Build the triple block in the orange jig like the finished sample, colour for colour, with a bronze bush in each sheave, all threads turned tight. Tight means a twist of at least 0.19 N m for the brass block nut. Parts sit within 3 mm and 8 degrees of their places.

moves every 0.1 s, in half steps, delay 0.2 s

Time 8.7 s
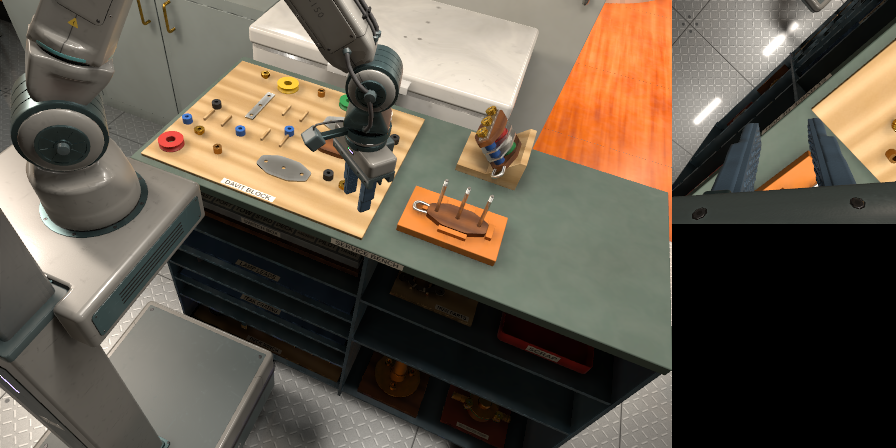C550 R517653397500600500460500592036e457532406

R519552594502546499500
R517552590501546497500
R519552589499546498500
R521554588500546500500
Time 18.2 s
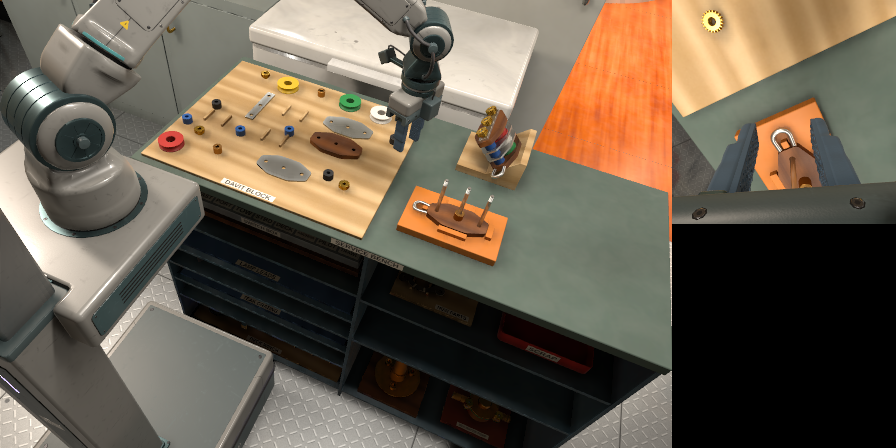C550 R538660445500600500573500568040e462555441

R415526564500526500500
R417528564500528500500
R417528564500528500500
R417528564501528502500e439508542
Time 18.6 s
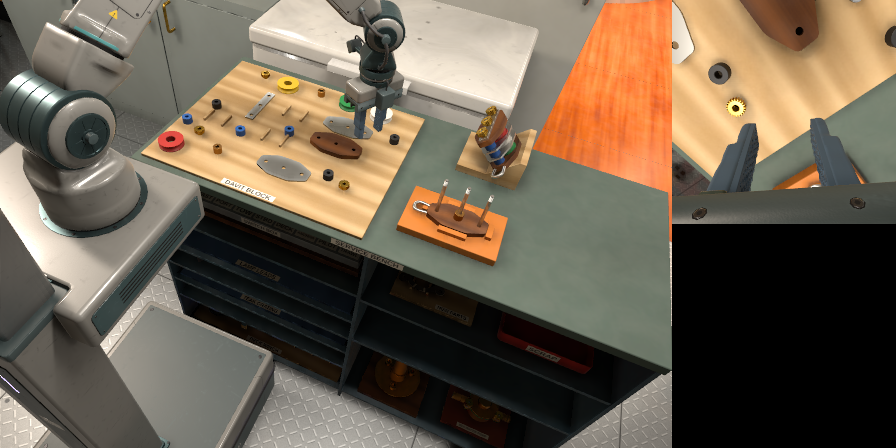C550 R520665459500600500585500552040e450553449

R417530564501528502500e439512542
R417532564500528500500
R417534564500526500500
R420538560500526500500
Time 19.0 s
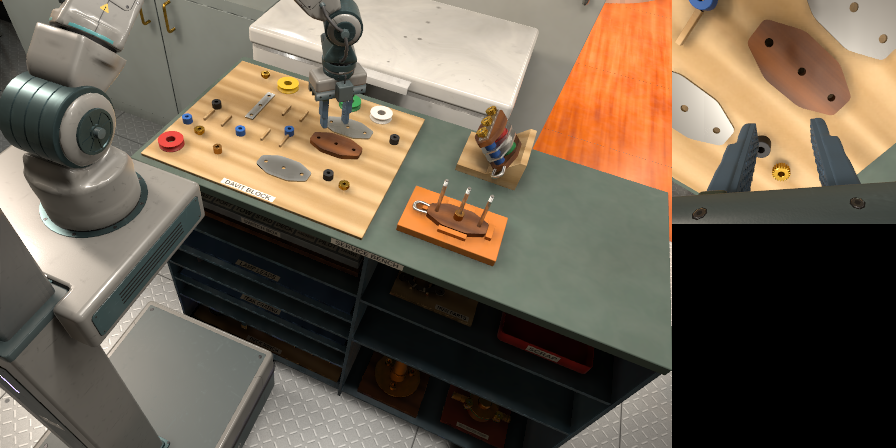C550 R502672472500600500594500533040e437555458

R429542555500526500500
R441544546500522500500
R458538531500514500500
R475528518
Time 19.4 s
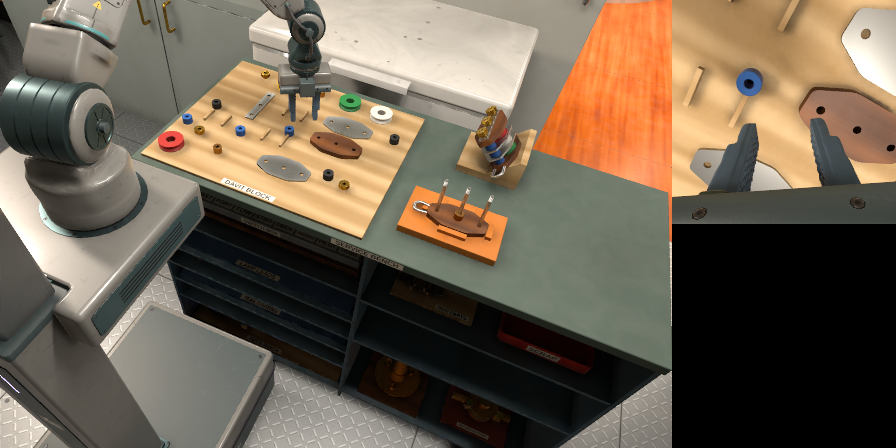C550 R486680484500600499599500514040e427560465

R488514509
R497504503
hold
hold
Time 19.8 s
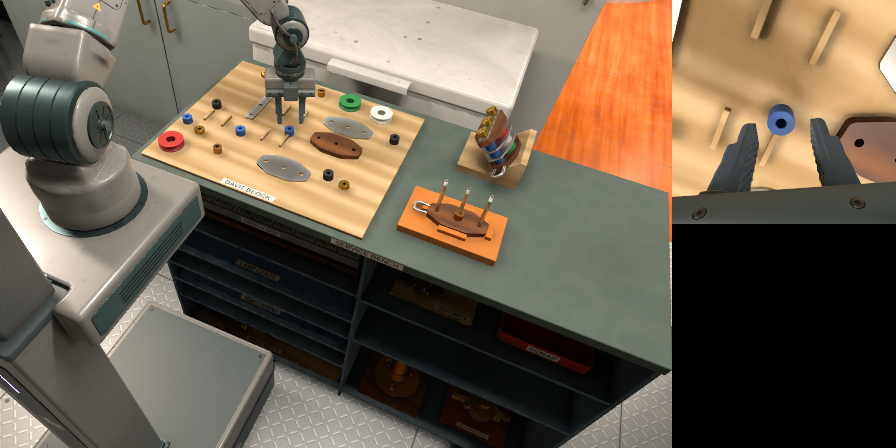C550 R481685488500600499599500510040e425563467

hold
R497514497
R496530495
R498534494
R499528498
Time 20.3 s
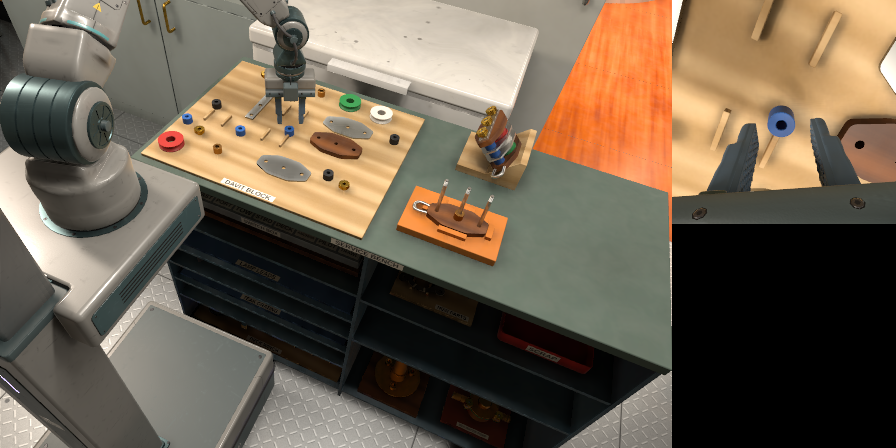C550 R481687487500600499599500510040e426564468

hold
R500504500
hold
R500500500502500499460
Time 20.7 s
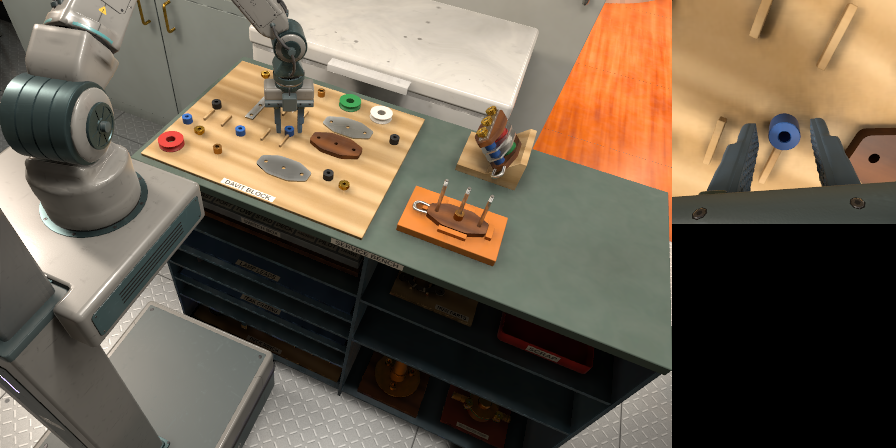C550 R481692487500600499599500510040e427566469

R500500500
hold
hold
R500490500
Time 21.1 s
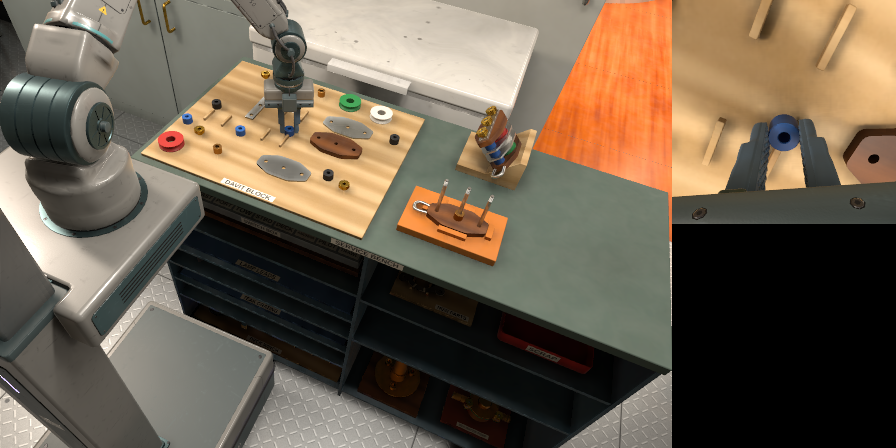C550 R481692487500600500599500510022e427566468

R501470497
R515452488501496502500
R536438471498486501500
R558440454498478501500
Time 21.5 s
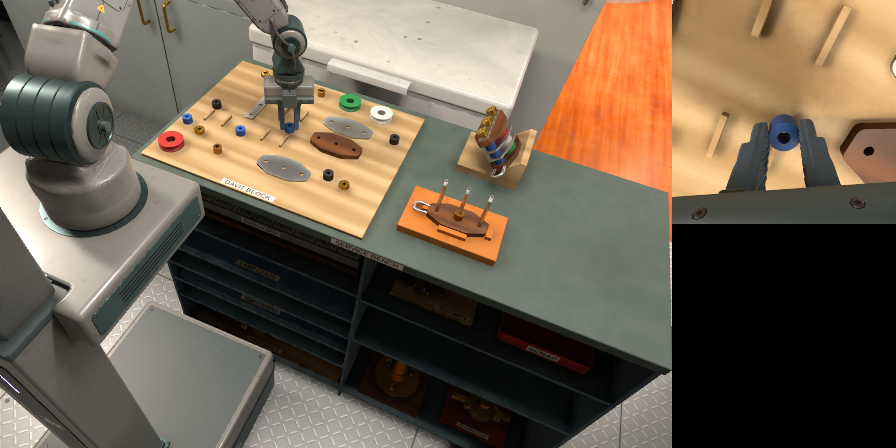C550 R482686486500600500599500511022e427562466

R570448443500472500500
R577460438500470500500
R581466437500470500500
R583470436498470501500
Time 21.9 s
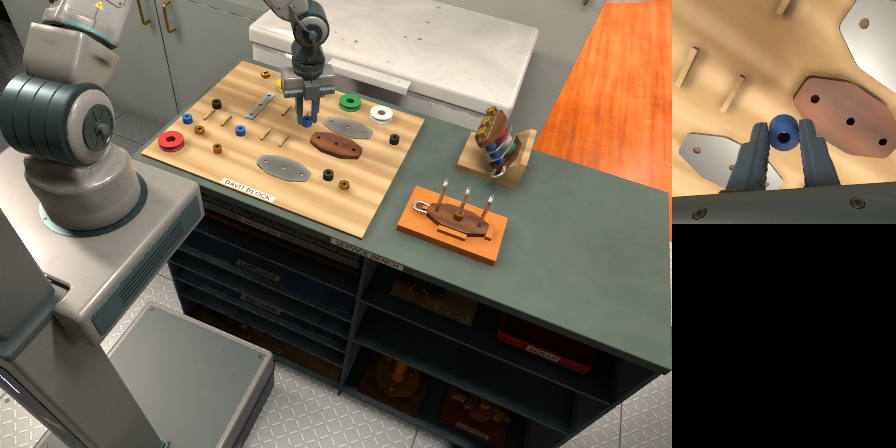C550 R496675475500600500595500530022e436555458

R582470434498470501500
R582472434500470500500
R583472436500470500500
R583472436500470500500e553502465
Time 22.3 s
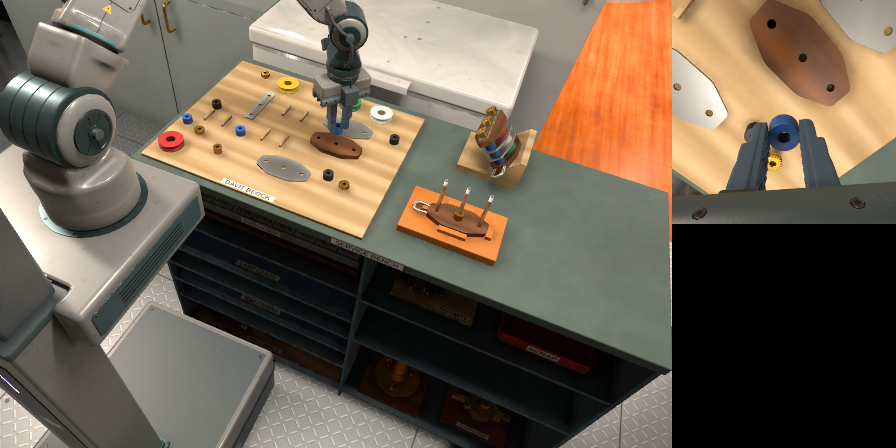C550 R513669462500600500586500551022e448553450

R581472437500470500500e551506466
R580472435500470500500
R582472434499470498500
R582474434499470498500
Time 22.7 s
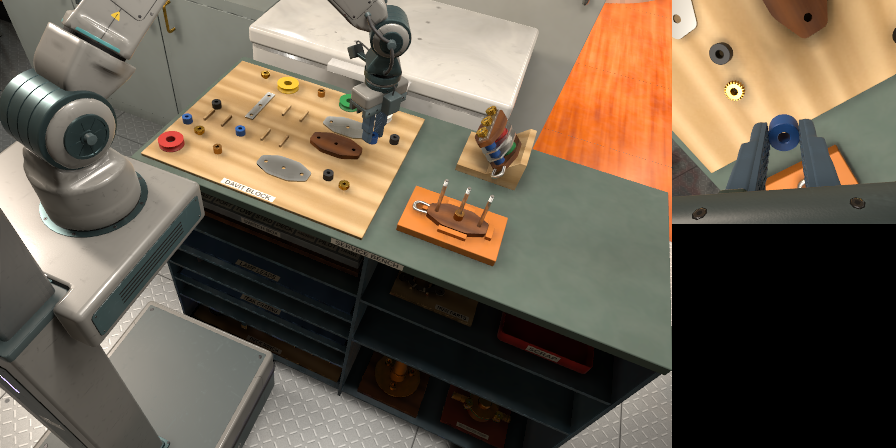C550 R531663448500600500573500568022e460554442

R583474436500470500500
R583478436500470500500
R581484437500470500500
R570494443500474500500
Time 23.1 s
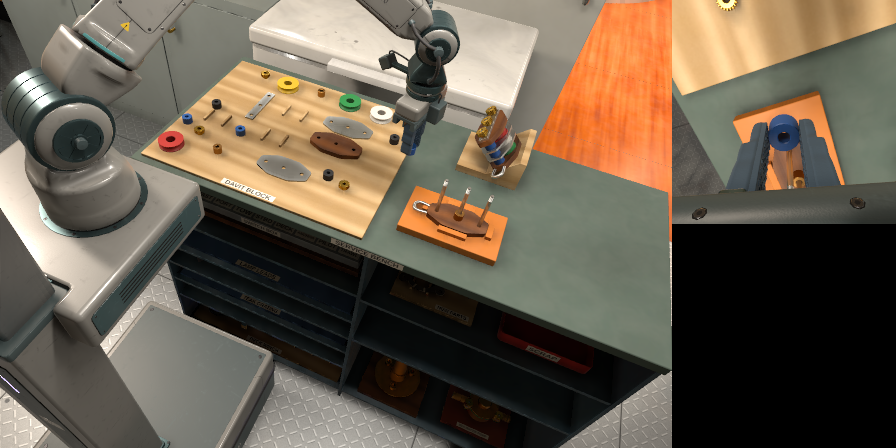C550 R549657435500600500556500583022e472557433

R559506454500480500500
R543516467499486498500
R523524483
R509520495500498500500
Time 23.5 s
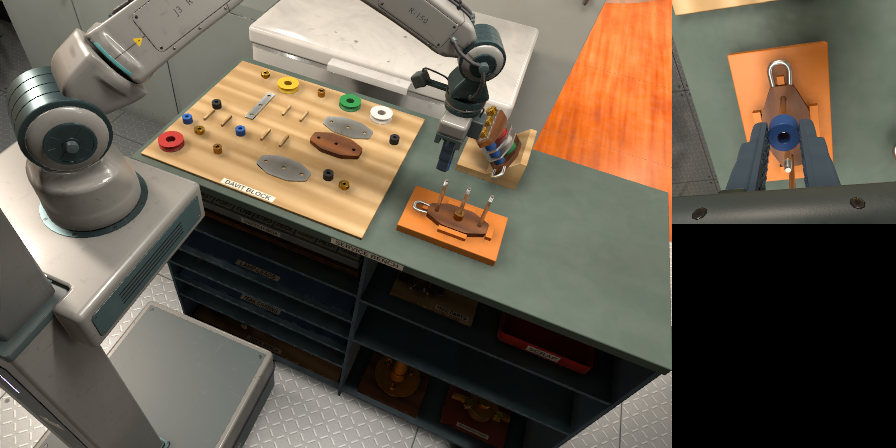C550 R562658425500600500542500591022e482564425

hold
hold
hold
hold
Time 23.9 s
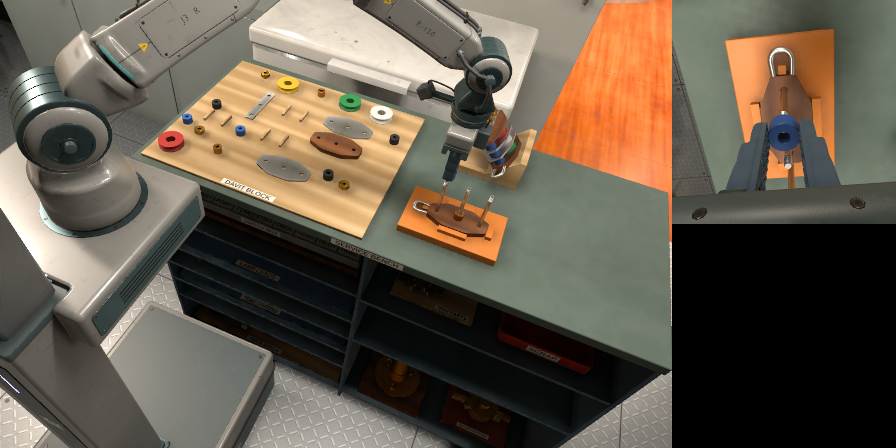C550 R563661424500600500541500591022e483566424

hold
R499504498
R497510499
R500516500
R500516500
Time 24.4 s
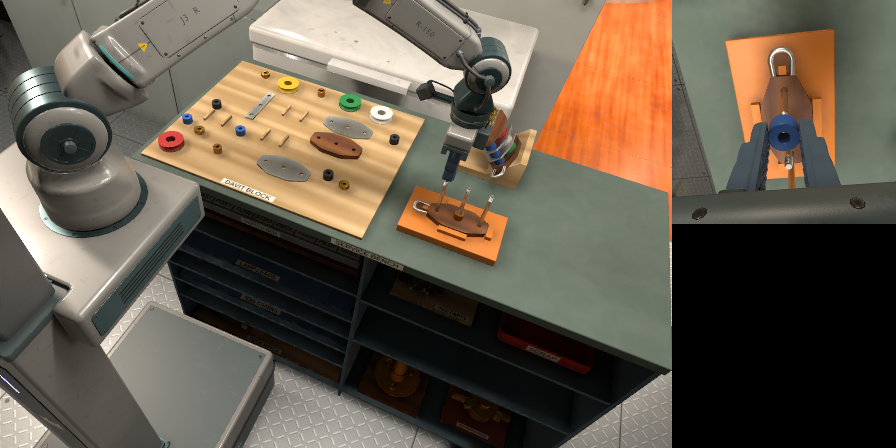C550 R563662424500600500541500591022e483566424

R500510500
hold
R500500500
hold
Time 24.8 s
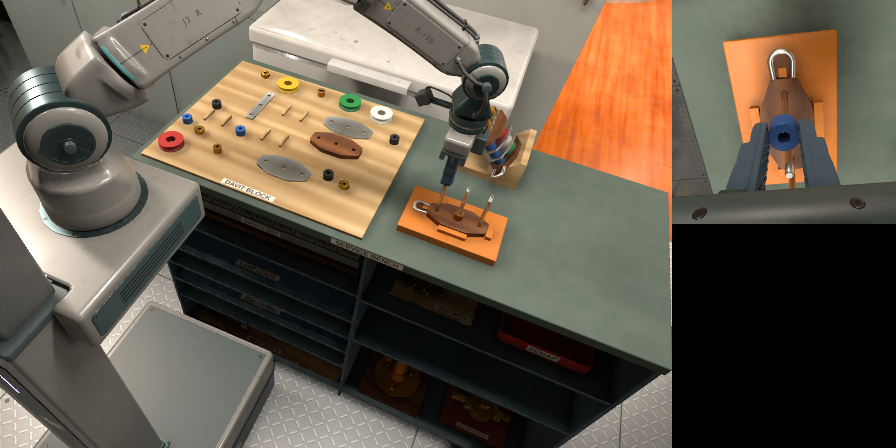C550 R563664424500600500541500591022e484567425

R500504500
R500518500
R500536500
R500550500
R500558500
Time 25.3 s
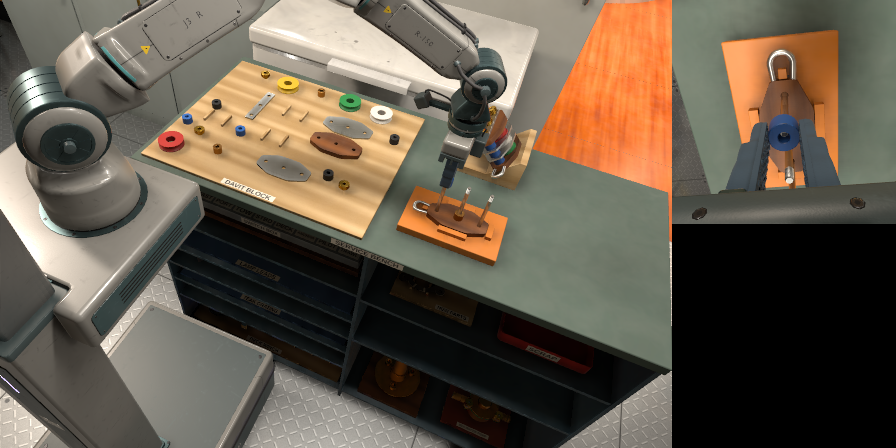C550 R563668424500600500541500591022e485569425

R500562500
R500560500
R500550500
R498536501500500500511
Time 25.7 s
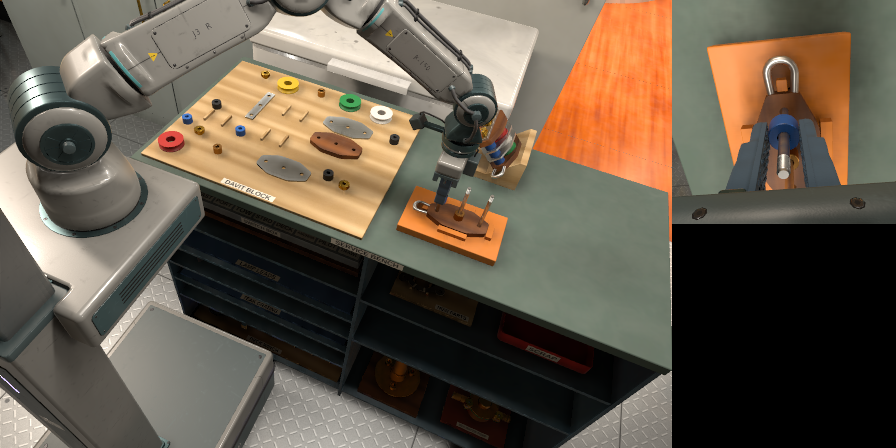C550 R563680424500600500541500591022e488576425

R500520500
hold
hold
R498494501
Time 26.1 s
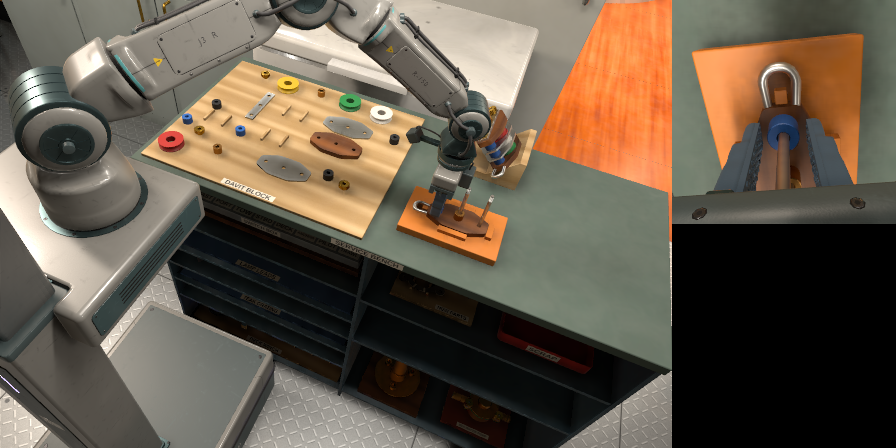C550 R563686424500600500541500591033e490579425

R498478501
R500456500
R500426500e480460503
R499406503e474452504
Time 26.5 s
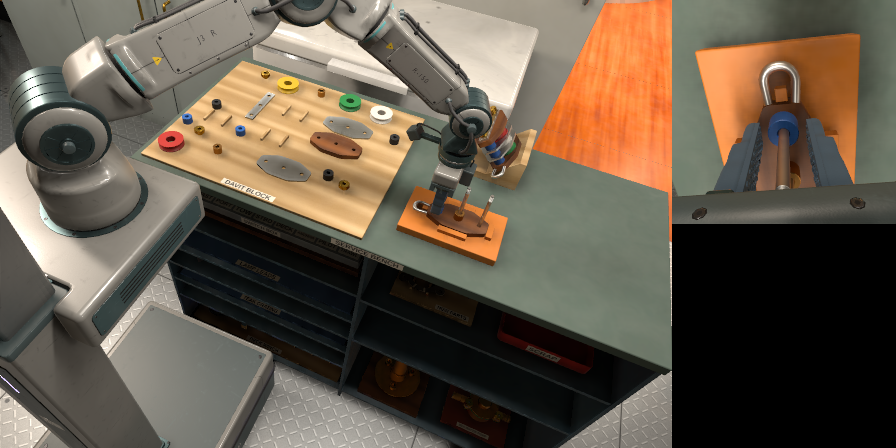C550 R563681424500600500541500591033e488576425

R496400512
R491408527500500500507
R484436560
R477468590
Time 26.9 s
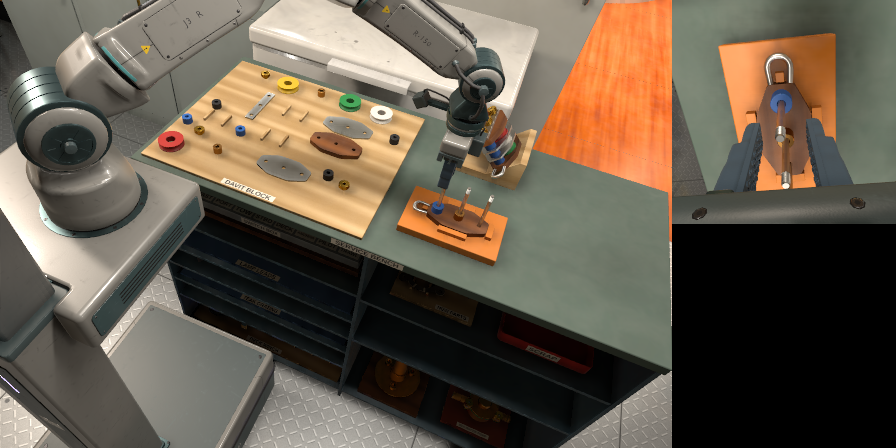C550 R562661426500600500541500591040e482566426

R472492605
R472504605
R473516602
R473526602
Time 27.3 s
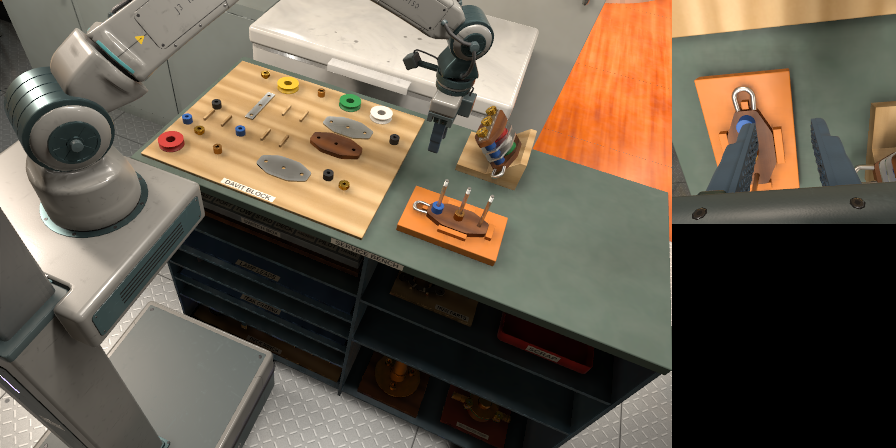C550 R557657447500600500541500591040e476565435

R474542595
R476556588
R478568581
R480574576
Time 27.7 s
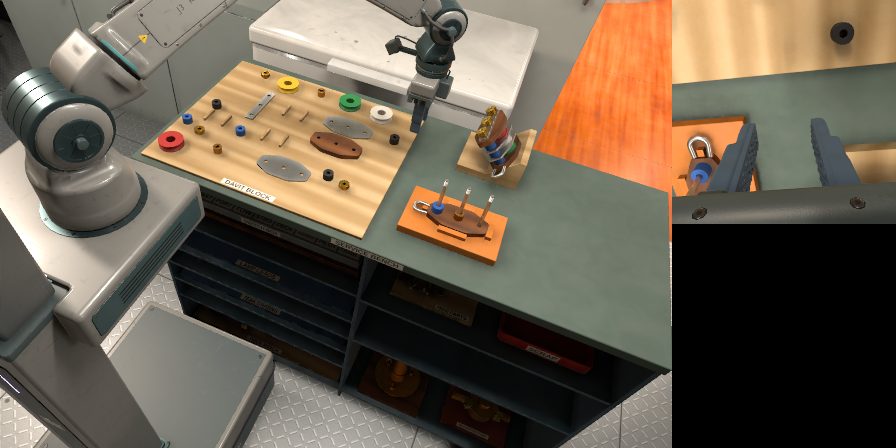C550 R551666467500600499541501591040e474572444

R482572565
R485566555
R490550540
R493534526
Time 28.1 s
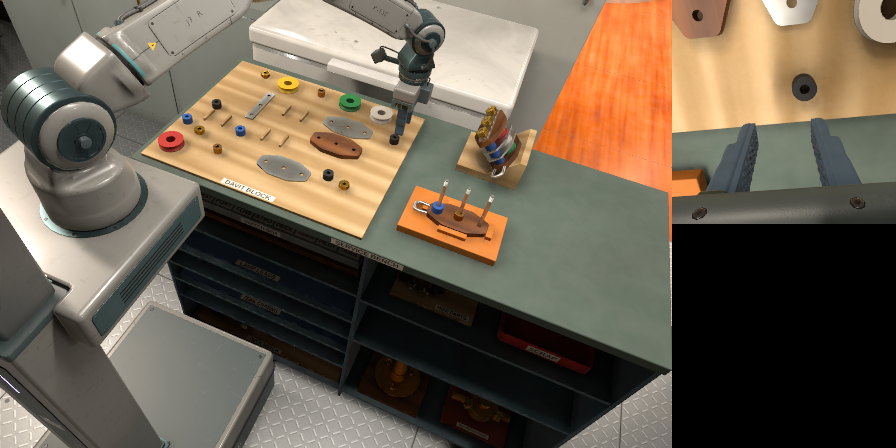C550 R547681481500600499541501591040e474584451

R496516512
hold
hold
hold
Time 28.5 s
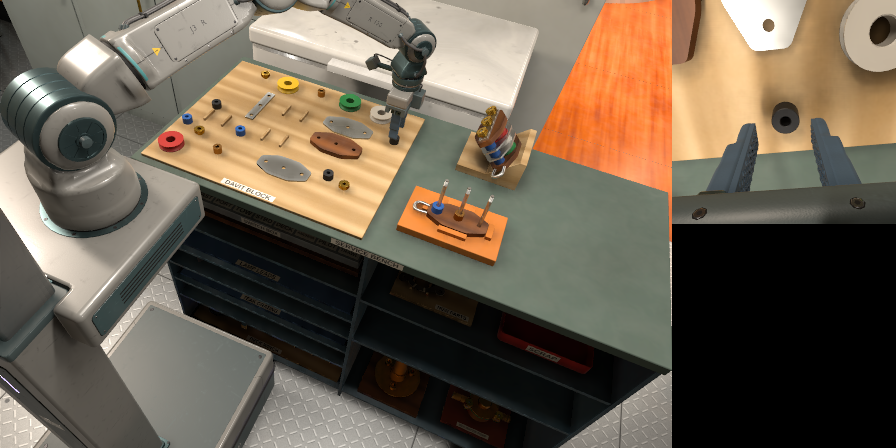C550 R546685485500600500541500591040e474588453

R500514500
R499530503
R499534503
R500526500
hold
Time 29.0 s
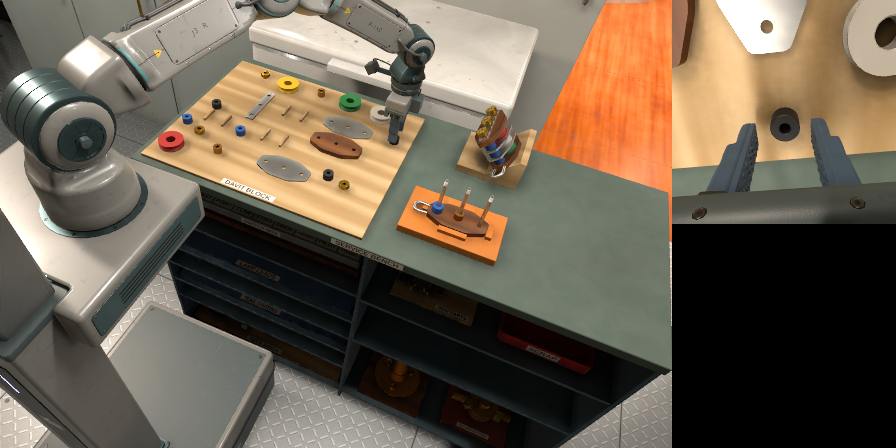C550 R546690485500600500541500591040e475592453

R500504500
hold
R500500500500500500460
R499500498
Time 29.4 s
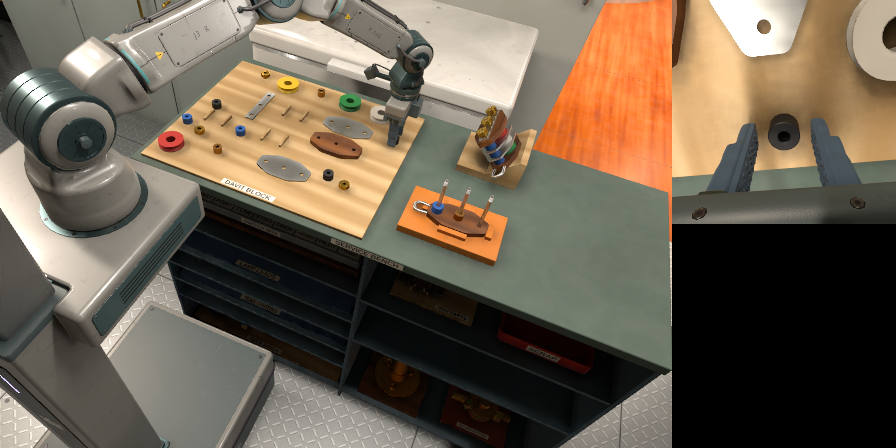C550 R546692485500600500541500591040e475593453

hold
hold
R500490500
R500470500
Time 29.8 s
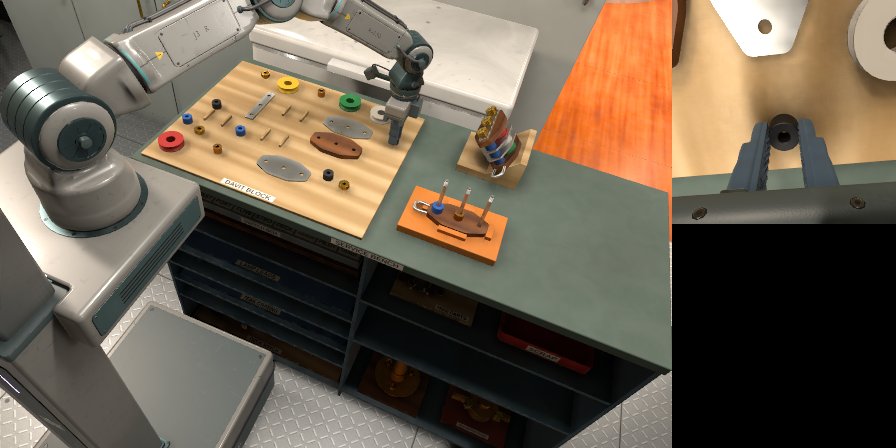C550 R546692485500600500541500591021e475593453

R508448486
R520434462
R534432438e509456473
R541440422e515462466
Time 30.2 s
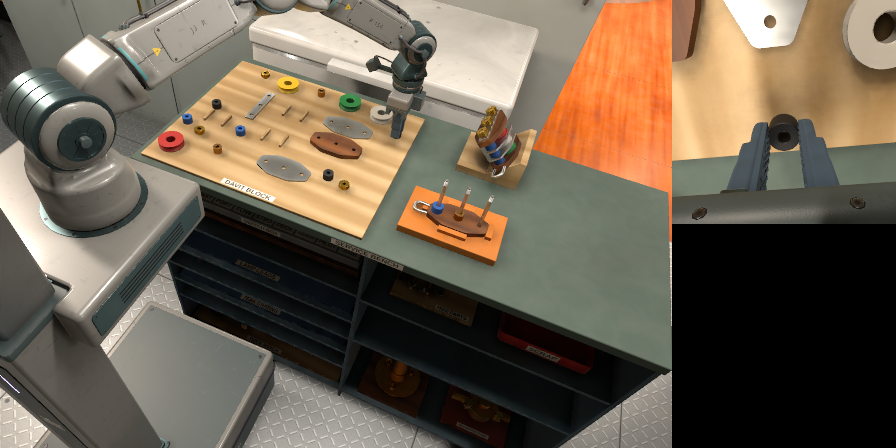C550 R548682482500600500541500591021e475586451

R544450415
R547458409
R549460409
R549462411
